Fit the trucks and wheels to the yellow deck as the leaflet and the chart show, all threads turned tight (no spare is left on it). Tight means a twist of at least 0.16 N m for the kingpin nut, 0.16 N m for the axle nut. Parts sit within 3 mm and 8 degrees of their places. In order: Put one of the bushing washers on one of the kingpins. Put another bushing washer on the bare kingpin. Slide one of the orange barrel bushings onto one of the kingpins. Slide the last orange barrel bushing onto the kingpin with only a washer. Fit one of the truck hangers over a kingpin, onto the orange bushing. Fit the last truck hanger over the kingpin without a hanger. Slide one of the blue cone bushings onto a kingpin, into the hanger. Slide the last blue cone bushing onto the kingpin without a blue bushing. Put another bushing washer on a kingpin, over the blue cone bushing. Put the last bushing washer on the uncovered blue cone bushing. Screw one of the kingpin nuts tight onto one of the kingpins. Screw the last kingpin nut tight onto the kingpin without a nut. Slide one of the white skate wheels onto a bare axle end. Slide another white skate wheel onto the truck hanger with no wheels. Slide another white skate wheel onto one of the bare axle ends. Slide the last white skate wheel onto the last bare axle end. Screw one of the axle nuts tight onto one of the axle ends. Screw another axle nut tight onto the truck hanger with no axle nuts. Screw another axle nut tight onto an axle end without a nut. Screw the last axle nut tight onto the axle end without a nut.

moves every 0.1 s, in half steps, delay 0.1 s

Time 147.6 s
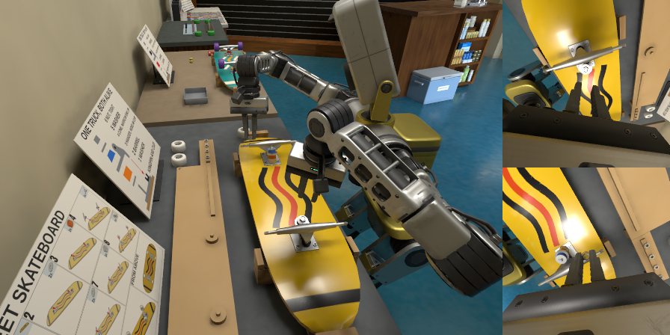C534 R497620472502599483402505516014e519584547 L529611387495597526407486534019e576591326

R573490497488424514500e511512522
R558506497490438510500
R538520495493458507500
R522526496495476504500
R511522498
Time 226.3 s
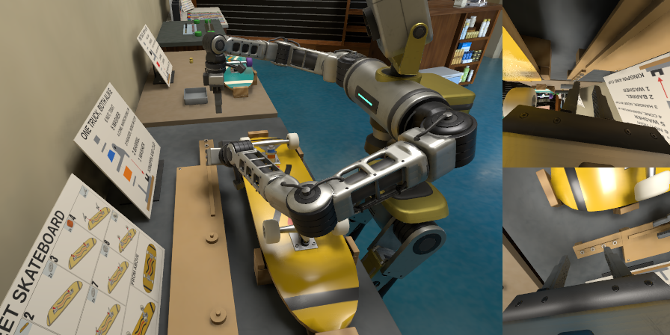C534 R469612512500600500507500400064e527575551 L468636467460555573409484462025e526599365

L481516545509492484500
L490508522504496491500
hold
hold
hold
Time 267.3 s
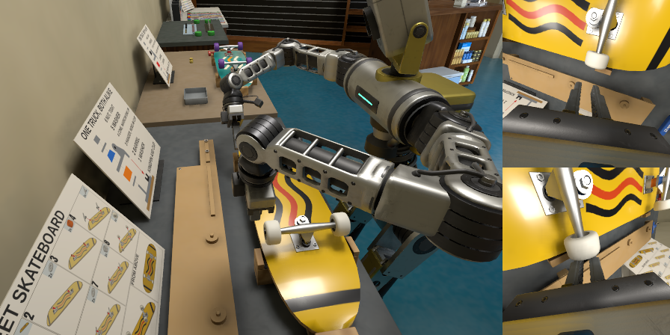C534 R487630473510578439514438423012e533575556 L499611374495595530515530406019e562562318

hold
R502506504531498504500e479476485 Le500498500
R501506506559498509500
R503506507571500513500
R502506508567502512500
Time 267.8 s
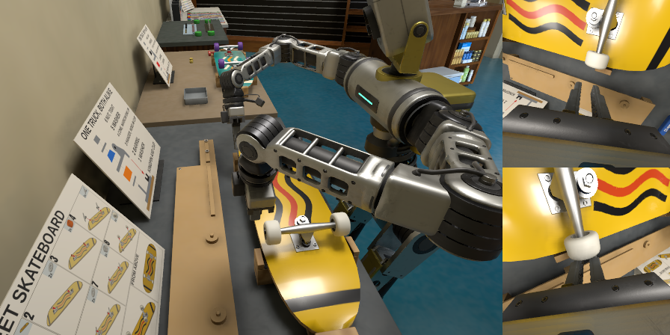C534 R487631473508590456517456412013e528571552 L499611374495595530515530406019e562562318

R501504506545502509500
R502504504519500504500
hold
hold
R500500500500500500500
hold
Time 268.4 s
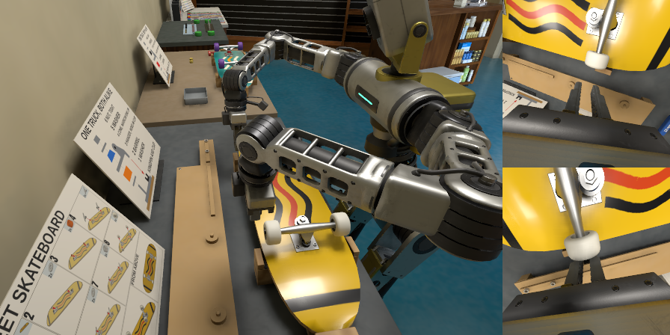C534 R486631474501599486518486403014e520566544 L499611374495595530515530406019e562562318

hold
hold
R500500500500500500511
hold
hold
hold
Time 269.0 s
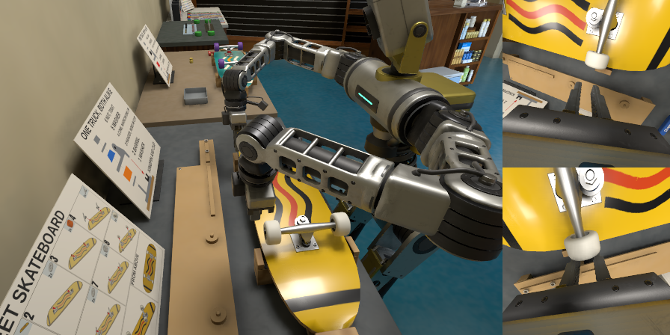C534 R486631474501599485517485403025e520566544 L499611374495595530515530406019e562562318

hold
R499494502502500501500
R495486504503500499500
R488474504
R483464503
R480472515500502510500
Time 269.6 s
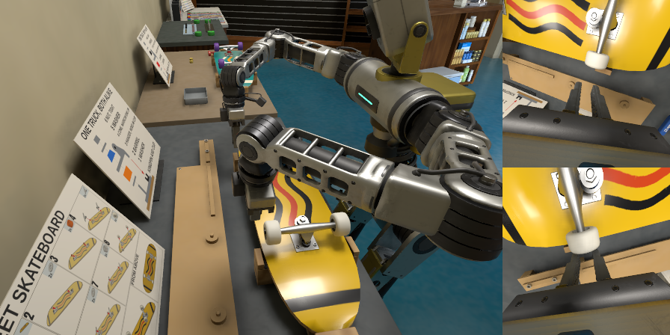C534 R485628474502599487517487402025e520565544 L499611374495595530515530406019e562562318

R475490536503504524500
R470512562503508538500
R465526578504512551500
R464534587503514558500
R465536590502514560500
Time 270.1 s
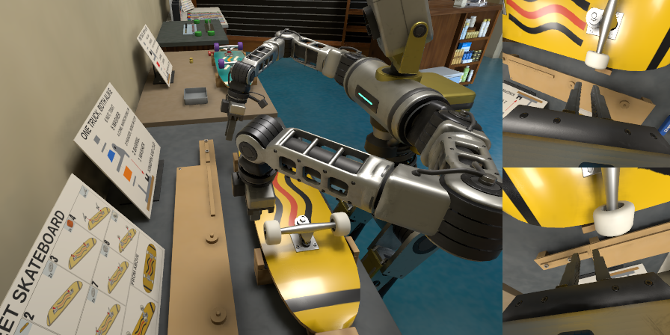C534 R477628488470595490513494401025e530567553 L499611374495595530515530406019e562562318

R466534591501514562500
R467532589501514562500
R469528580501512554500
R469526569501508547500
R475520551502506536500
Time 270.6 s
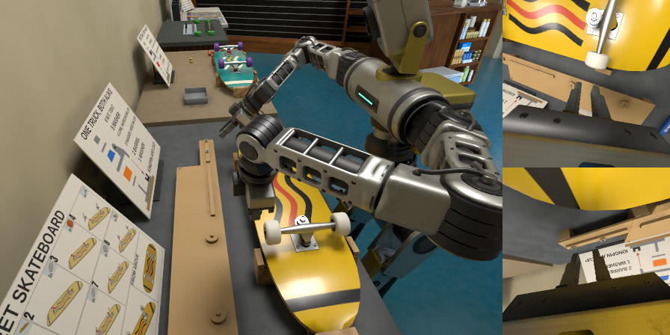C534 R469636509429570497504499400025e551575565 L499611374495595530515530406019e562562318

R481516535500504524500
R487508518500502514500
R494504508
R499500502
hold
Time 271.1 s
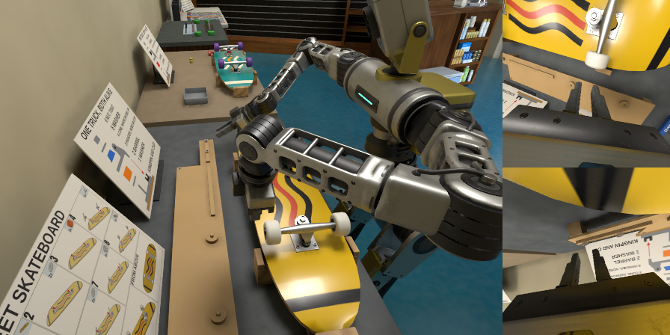C534 R465640518416554499501500400025e554577566 L499611374495595530515530406019e562562318

hold
R489504505500486500500
R477510508500472500500
R470514508500474500500
R466516501500482500500
R465518495
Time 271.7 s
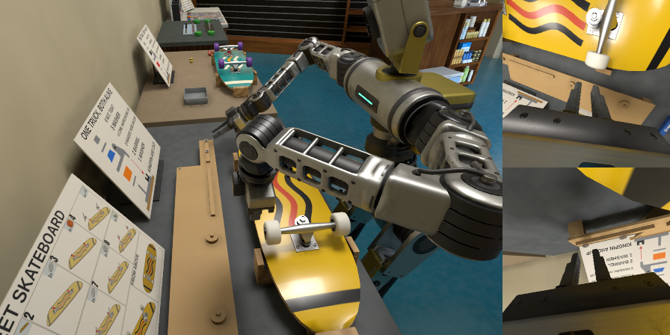C534 R460642519417554487516500401025e555577566 L499611374495595530515530406019e562562318

R466518493
R472516495e466500489
R481512496
R490504498
R497502501
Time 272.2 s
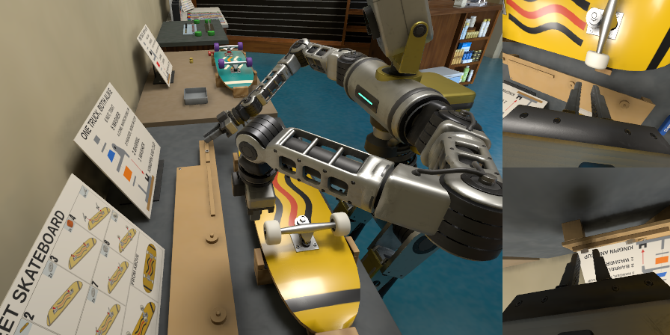C534 R453646518417554485518500402025e547577563 L499611374495595530515530406019e562562318

hold
R500500500
R500500500500500500476
hold
hold
hold
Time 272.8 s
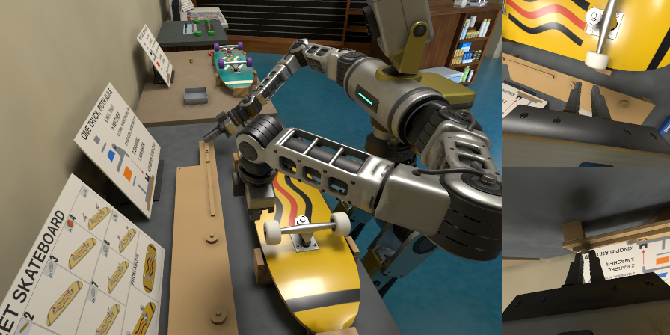C534 R452646518417554485518500402012e546578563 L499611374495595530515530406019e562562318

R500498500
R500488500
R500474500
R500454500
R500440500
R501456498500498500500
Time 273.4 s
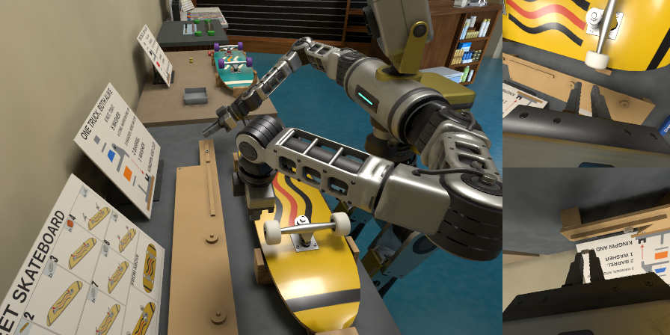C534 R452639518417554485518500402012e549576564 L499611374495595530515530406019e562562318

hold
hold
hold
B499500499
B492500496
B480500489
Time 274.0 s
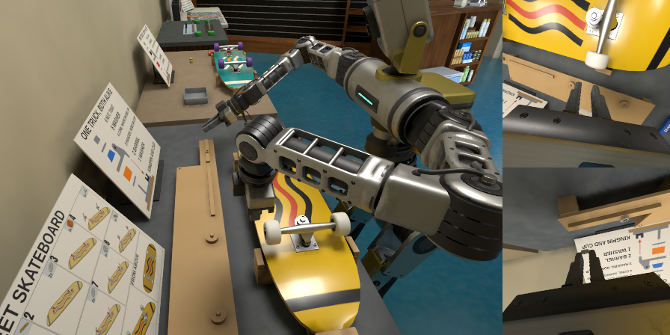C534 R453635518418554484519500402012e551575565 L499611374495595530515530406019e562562318

B465501480
R505496503 B453501473
L503498502 B444501468
B439502465
B439502465
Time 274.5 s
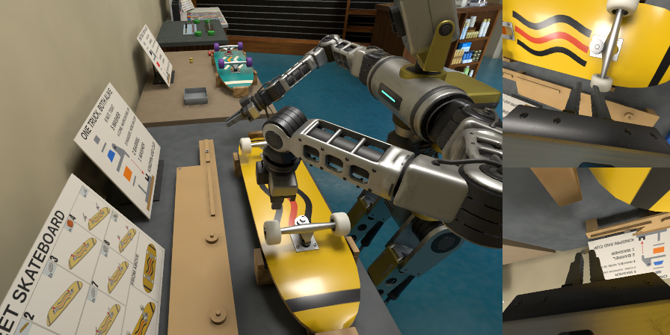C534 R474635529417555490512500401012e580575571 L511611383497595530509530405019e572562324

B443502467
B450501471
B460501477
B474501485
R497502498 L497502498 B489501493
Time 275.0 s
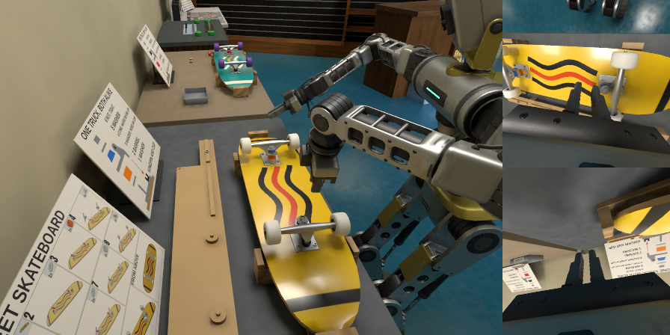C534 R518635547416554500500500400012e624575575 L537611398501595530497530405019e587562330

R494504498
hold
hold
hold
hold
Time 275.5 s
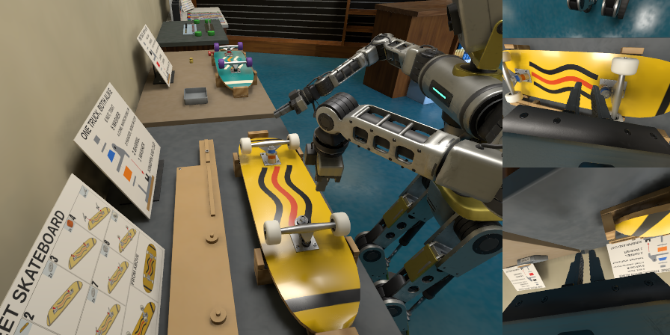C534 R521635548416554501499500400012e627575575 L538611398501595530496530405019e588562331

hold
R504496483487512498500
R511490464471526497500
R517484444458540498500
R521480432448550498500
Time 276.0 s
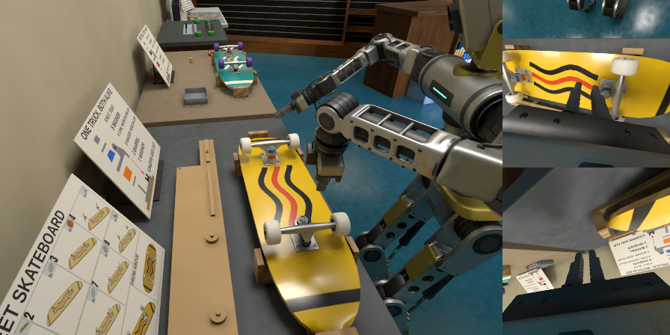C534 R523633543417556504486486402012e627575575 L538611398501595530496530405019e588562331

R522478425441556498500
R525478422437560500500
R526478421437562503500
R524478419439564504500
R523478421441564505500e415504465
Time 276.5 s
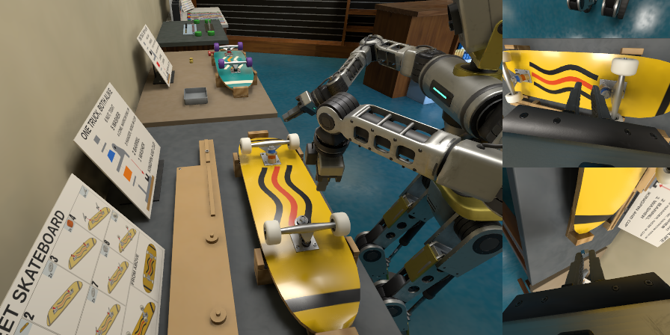C534 R529628525421560514446444437012e615576572 L538611398501595530496530405019e588562331

R524478419441564508500e410504457
R523476421443566512500
R525478422445568513500
R526478421445568513500
R526478421445568516500e414522414
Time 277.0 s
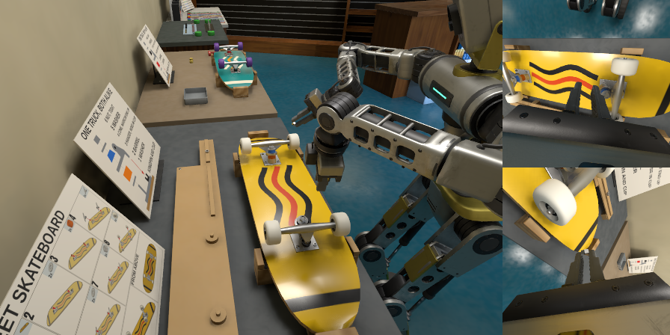C534 R536621502429565527438424519012e592579559 L538611398501595530496530405019e588562331

R525478422449568518500e418500407
R524480424452566520500e426478403
R520494436460556516500e444466415
R515512454469542513500e464466436
R509524472482526509500e478474461
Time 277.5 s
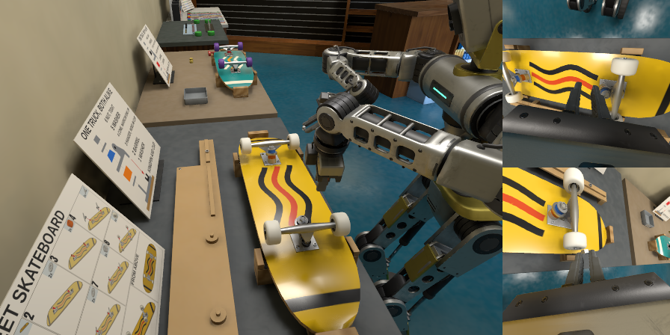C534 R542617484436568536473436572012e572578536 L538611398501595530496530405019e588562331

R505526486489514505500e489484478
R502516494e497492491
hold
hold
hold
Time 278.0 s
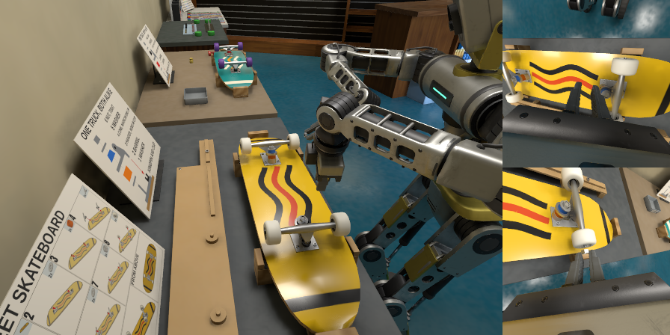C534 R543622480438568538486442580012e569574529 L538611399501595530496530405019e588562331

hold
R496518512e503496509
R494538523e506490512
R493540524499500502500e506484512
R493532517e504486508
R492518509e502488501
